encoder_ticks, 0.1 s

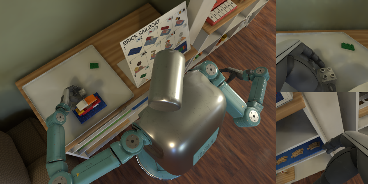R joints -53 -2 83 113 120 -93 -5, 78 -421 738, 26 79 -55, 76 -52 -40, 96, tips 15 -12 123, 21 106 124, 4 106 125. L joints 112 83 -101 115 126 -29 14, 541 240 802, -12 -76 -64, -99 16 0, 26, tips 15 -19 124, 15 -76 125, 6 -44 74. Torso joints 78. Base. Camera 99 328 1823, 22 -29 -93, -69 -72 6
1448,2023,2993,3331,3416,995,1995,96,15,-12,123,21,106,124,4,106,125,3319,2995,902,3360,3487,1714,2206,26,15,-19,124,15,-76,125,6,-44,74,78,0,0,2048

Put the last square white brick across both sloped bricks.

1448,2023,2993,3331,3416,995,1995,96,15,-12,123,21,106,124,4,106,125,3319,2995,902,3359,3487,1713,2207,22,16,-23,124,15,-72,125,6,-44,74,78,0,0,2048
